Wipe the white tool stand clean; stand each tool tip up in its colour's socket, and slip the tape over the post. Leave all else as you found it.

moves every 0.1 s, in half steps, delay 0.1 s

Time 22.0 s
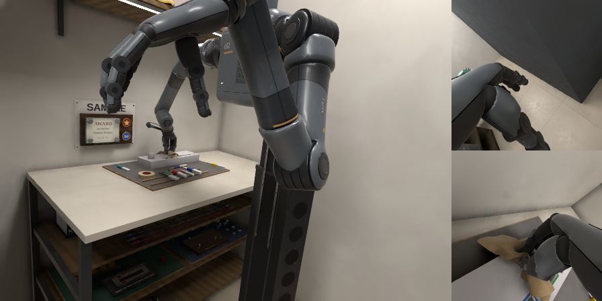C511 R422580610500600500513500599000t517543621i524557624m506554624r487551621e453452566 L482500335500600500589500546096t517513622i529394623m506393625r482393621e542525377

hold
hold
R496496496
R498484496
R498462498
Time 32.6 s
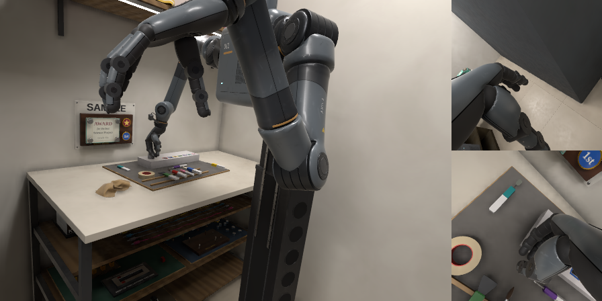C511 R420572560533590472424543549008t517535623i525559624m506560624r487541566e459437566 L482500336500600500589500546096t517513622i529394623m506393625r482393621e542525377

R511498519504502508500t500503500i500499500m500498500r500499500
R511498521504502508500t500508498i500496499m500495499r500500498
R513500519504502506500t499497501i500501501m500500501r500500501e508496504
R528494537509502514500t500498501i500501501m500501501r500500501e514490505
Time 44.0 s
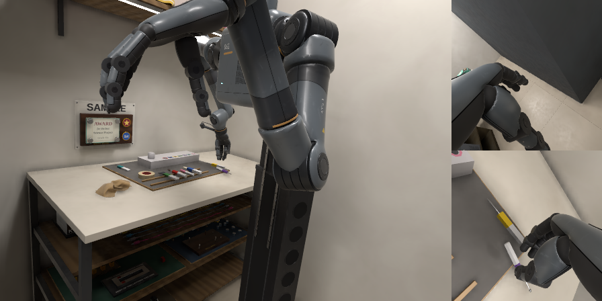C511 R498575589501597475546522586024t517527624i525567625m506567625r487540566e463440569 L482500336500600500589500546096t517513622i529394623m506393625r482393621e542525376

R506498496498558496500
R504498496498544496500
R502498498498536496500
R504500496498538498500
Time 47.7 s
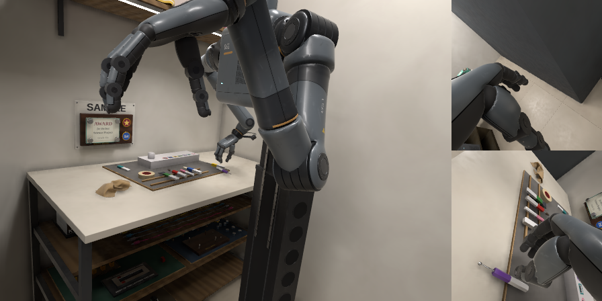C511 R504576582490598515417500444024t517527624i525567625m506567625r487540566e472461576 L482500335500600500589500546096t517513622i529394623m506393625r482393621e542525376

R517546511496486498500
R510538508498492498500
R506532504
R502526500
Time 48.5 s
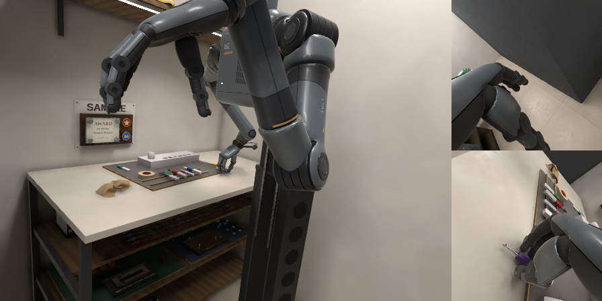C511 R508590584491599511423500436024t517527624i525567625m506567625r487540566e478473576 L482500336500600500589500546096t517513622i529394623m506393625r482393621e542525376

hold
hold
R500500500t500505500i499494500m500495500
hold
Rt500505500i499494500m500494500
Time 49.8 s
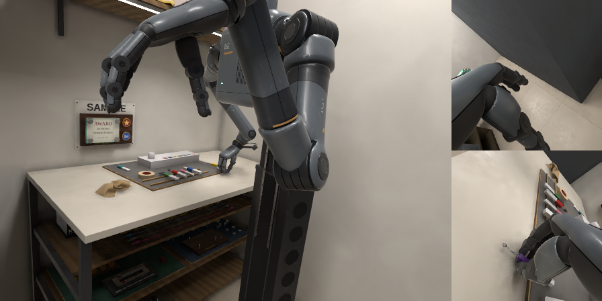C511 R508590584491599511423500436010t517533623i525559625m506559624r487540564e478473576 L482500336500600500589500546096t517513622i529394623m506393625r482393621e542525376

Rr500500497
Rr500500497
hold
Rr500501497
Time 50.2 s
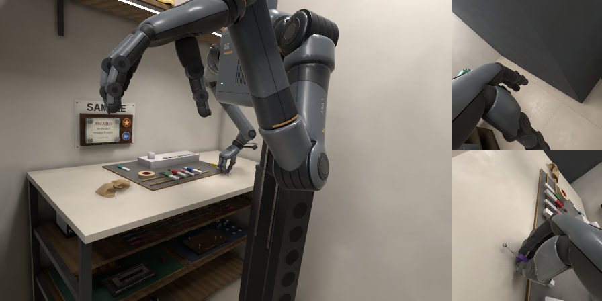C511 R508590584491599511423500436010t517533623i525559625m506559625r487540560e478473576 L482500336500600500589500546096t517513622i529394623m506393625r482393621e542525376

R500496500
R500492500
R500480500r500501499
R500462500500498498500
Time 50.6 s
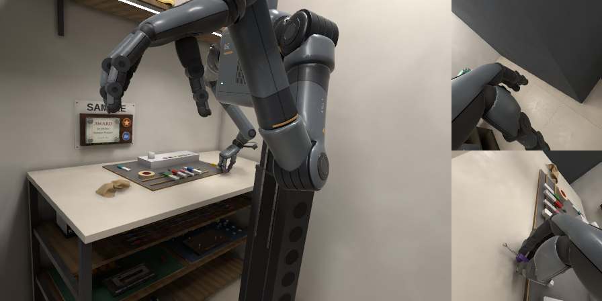C511 R508589584491599511423500436010t517533623i525559625m506559625r487541557e478473576 L482500336500600500589500546096t517513622i529394623m506393625r482393621e542525376

R494452502502492496500
R486450509506482492500
R477460515509468484500
R467474522513454475500
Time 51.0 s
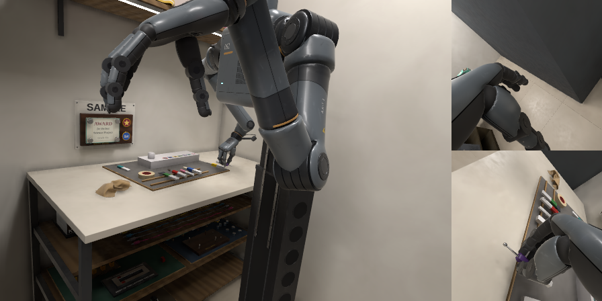C511 R506579585495599513430506429009t517533623i525558625m506559625r487542557e474463576 L482500336500600500589500546096t517513622i529394623m506393625r482393621e542525376

R461484526517446471500
R459488528521442471500
R461488528525442469500
R461488528527444469500
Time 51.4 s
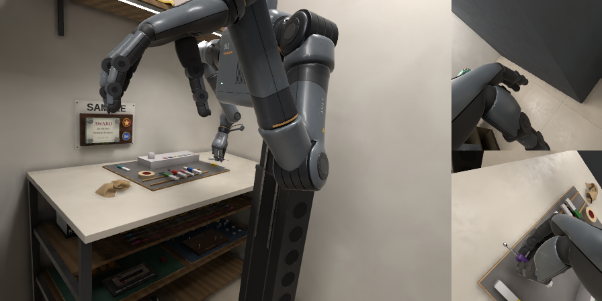C511 R498576591507596527466528410009t517533623i525558625m506559625r487542557e465448572 L482500336500600500589500546096t517513622i529394623m506393625r482393621e542525376

R461488526529444469500
R461490522533444470500
R467490518531450474500
R475492513523464481500
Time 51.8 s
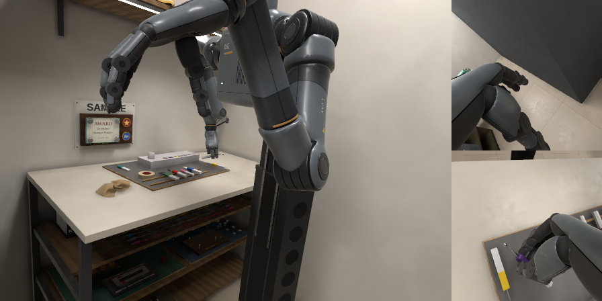C511 R490573597511585552513551415009t517533623i525558625m506559625r487542557e462437568 L482500336500600500589500546096t517513622i529394623m506393625r482393621e542525376

R482496509517472483500
R486496507515476485500e506498502
R486496507519474487500
R474494509527460483500
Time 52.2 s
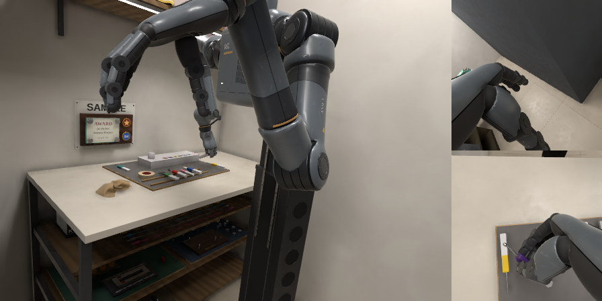C511 R486571600508576565536558427009t517533623i525558625m506559625r487542557e462435567 L482500336500600500589500546096t517513622i529394623m506393625r482393621e542525377

R471492513535450476500
R467488512539446472500
R465488512541444474500
R467486514539444474500
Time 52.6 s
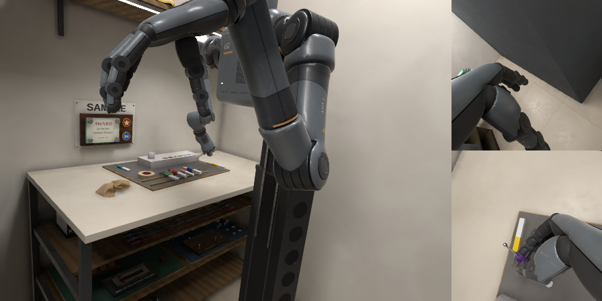C511 R479569603492556582568564463009t517533623i525558625m506559625r487542557e461438568 L482500336500600500589500546096t517513622i529394623m506393625r482393621e542525377

R471486511539446474500
R471484511541446474500
R471484513541446474500
R471482515539446474500
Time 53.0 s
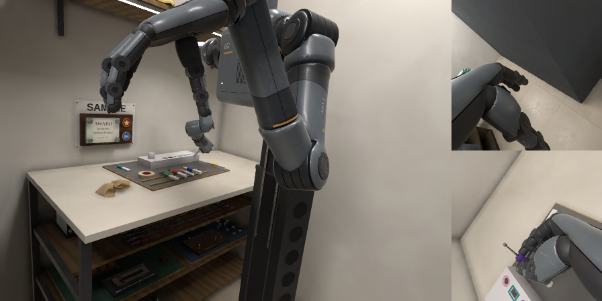C511 R471565606465536587584552513009t517533623i525558625m506559625r487542557e458448569 L482500336500600500589500546096t517513622i529394623m506393625r482393621e542525377

R471482517539448474500
R473482515541450476500
R473480515541450476500
R469482514537454478500
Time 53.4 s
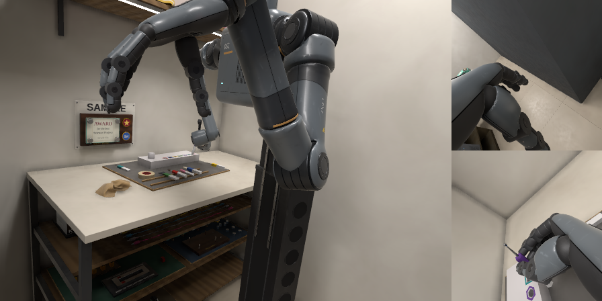C511 R464560609438521576578526557009t517533623i525558625m506559625r487542557e457461569 L482500336500600500589500546096t517513622i529394623m506393625r482393621e542525377

R467486516533460480500
R463494520525470485500
R461502524516480491500
R459510526
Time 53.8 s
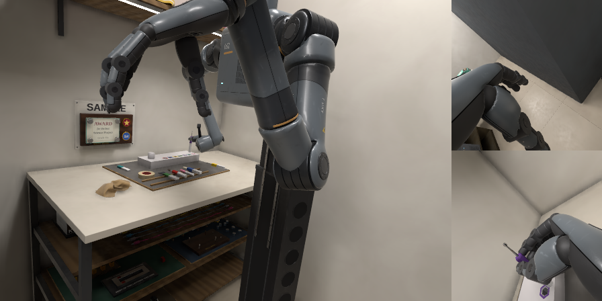C511 R455558613422515561562502579009t517533623i525558625m506559625r487542557e457469568 L482500336500600500589500546096t517513622i529394623m506393625r482393621e542525377

R463512526
R473510521
R485506513
R492502506
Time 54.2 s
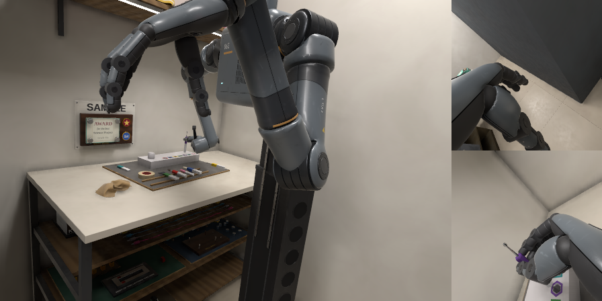C511 R448560618421515559560501580009t517533623i525558625m506559625r487542557e456471567 L482500336500600500589500546096t517513622i529394623m506393625r482393621e542525377

R498500500500500498500
hold
hold
hold
R502504498502500500500
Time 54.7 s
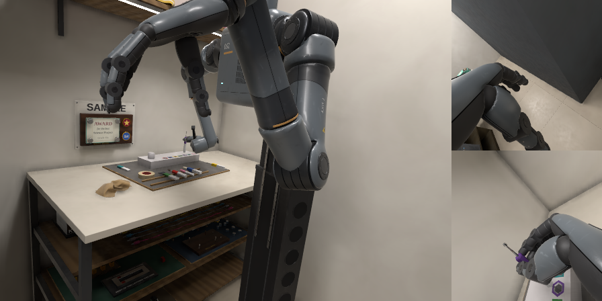C511 R448560618421515559560500580009t517533623i525558625m506559625r487542557e456471567 L482500336500600500589500546096t517513622i529394623m506393625r482393621e542525377

R504508496504498498500
R504510494504498496500
R502510496504498496500
R500510498
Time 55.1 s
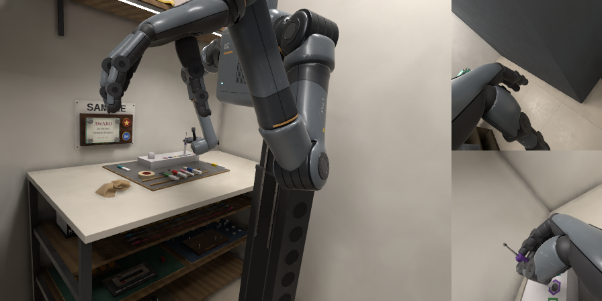C511 R448562617421515559559497581009t517533623i525558625m506559625r487542557e456473567 L482500336500600500589500546096t517513622i529394623m506393625r482393621e542525377

R502510500
R502510500
R500508500
R500508500
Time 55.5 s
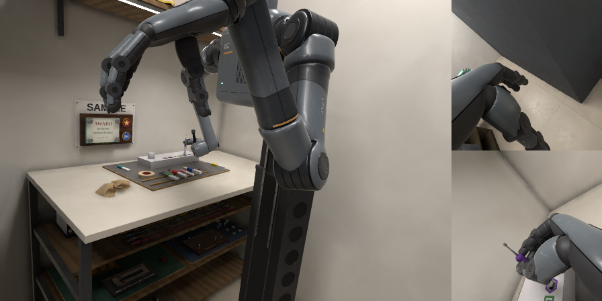C511 R449564617420515559559496581009t517533623i525558625m506559625r487542557e456476566 L482500336500600500589500546096t517513622i529394623m506393625r482393621e542525377

R500508500
R500510498
R500510500
R500510500
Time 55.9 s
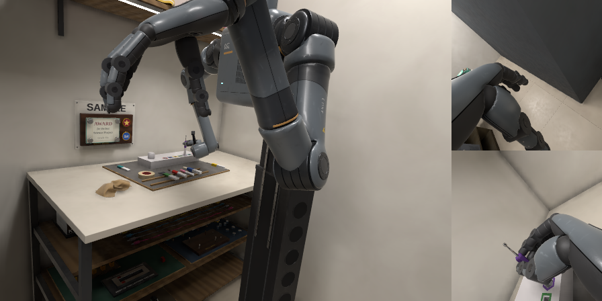C511 R448566617420515559559496581009t517533623i525558625m506559625r487542557e456477566 L482500336500600500589500546096t517513622i529394623m506393625r482393621e542525377

R500512500
R500512500
R500510500
R500510500
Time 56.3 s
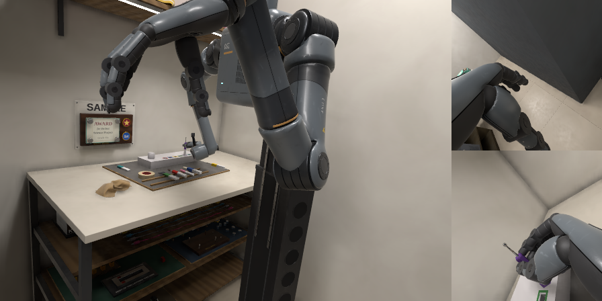C511 R448569617420515558559496581009t517533623i525558625m506558625r487542557e457480565 L482500336500600500589500546096t517513622i529394623m506393625r482393621e542525377

R500510500
R500508500
R500508500
R500508500
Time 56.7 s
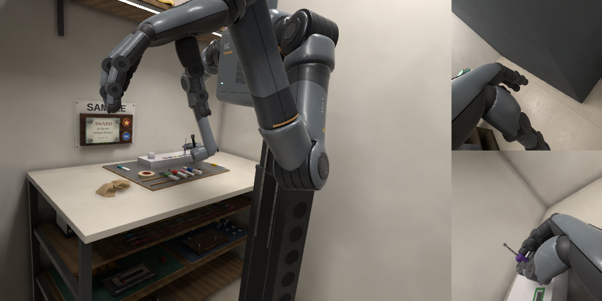C511 R448571617420515559559496581009t517533623i525558625m506558625r487542557e457482565 L482500336500600500589500546096t517513622i529394623m506393625r482393621e542525377

R500508498
R500508498
R500510500
R500510500
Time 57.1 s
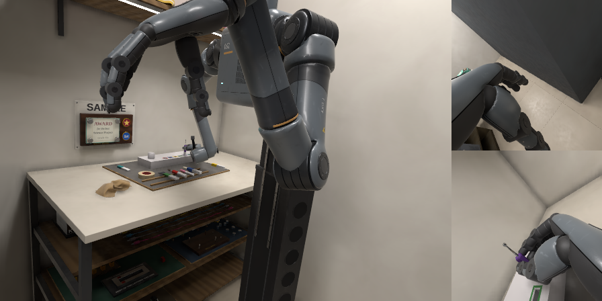C511 R449573617420515559559496581009t517533623i525558625m506559625r487542557e457484564 L482500336500600500589500546096t517513622i529394623m506393625r482393621e542525377

R500500500
hold
hold
hold
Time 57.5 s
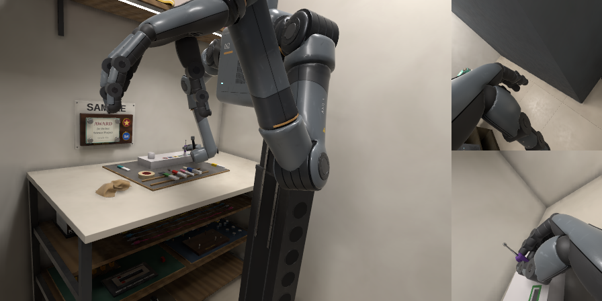C511 R449573617420515559559496581009t517533623i525558625m506559625r487542557e458484564 L482500336500600500589500546096t517513622i529394623m506393625r482393621e542525377

hold
hold
Rt501510497i500494498m500496498
R500500500t500504499i500498499m500498499
Rt500499500i500501500m500501500
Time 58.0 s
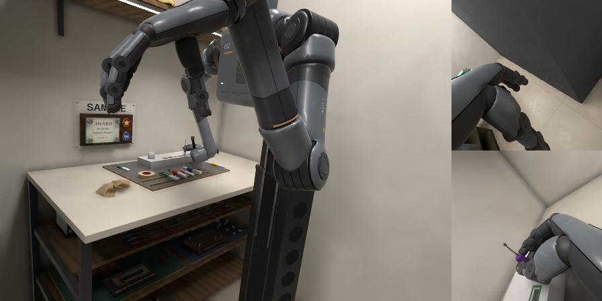C511 R449573617420515559559496581009t517533623i525559625m506559625r487542557e458484564 L482500336500600500589500546096t517513622i529394623m506393625r482393621e542525377

Rt500499500i500501500m500501500
Rt500498500i500502500m500502500
Rt500498500i500502500m500502500
Rt500497500i500503500m500503500
Rt500499500i500504500m500503500r500499503
Rr500499505
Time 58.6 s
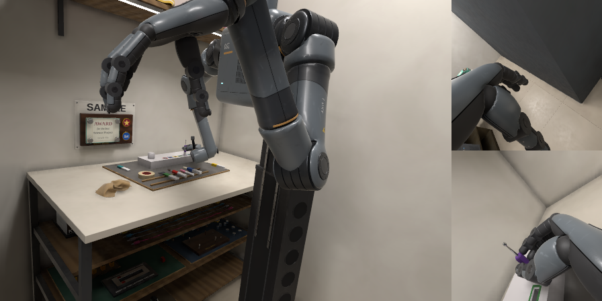C511 R449573617420516559559496581016t517530623i525562625m506562625r487542557e458484564 L482500336500600500589500546096t517513622i529394623m506393625r482393621e542525377

Rr500498506
Rr500499505
Rr500500504
Rr500500503
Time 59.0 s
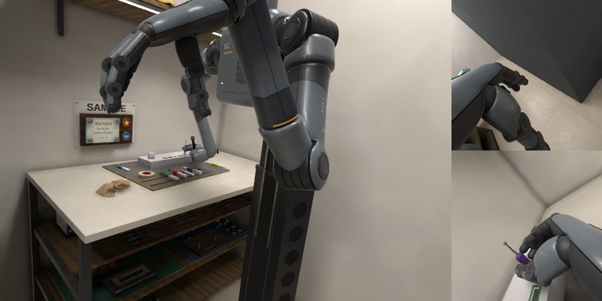C511 R449573617420515559559496581018t517530623i525565625m506564625r487540563e458484564 L482500336500600500589500546096t517513622i529394623m506393625r482393621e542525377

hold
hold
R506500496
R512498491
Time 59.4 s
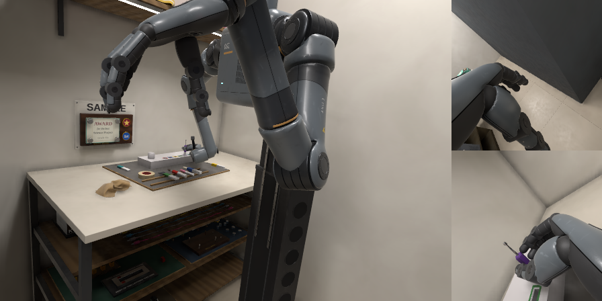C511 R449573617420515559559496581018t517530623i525565625m506564625r487540566e458484564 L482500336500600500589500546096t517513622i529394623m506393625r482393621e542525377

R521492483
R531488478498500498500
R533488476488498495500
R531490478473496489500
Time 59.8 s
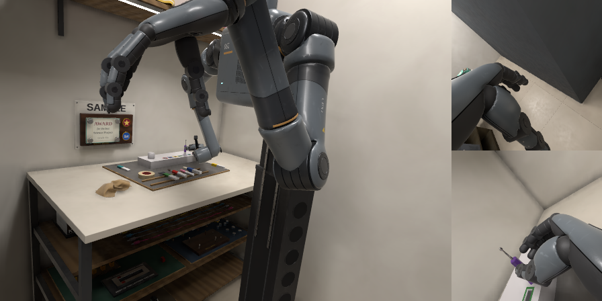C511 R454571613421518558559497581018t517530623i525565625m506564625r487540566e458483565 L482500336500600500589500546096t517513622i529394623m506393625r482393621e542525377

R521494485457494482500
R512502491447492475500
R508506492438490469500
R505510488436490467500
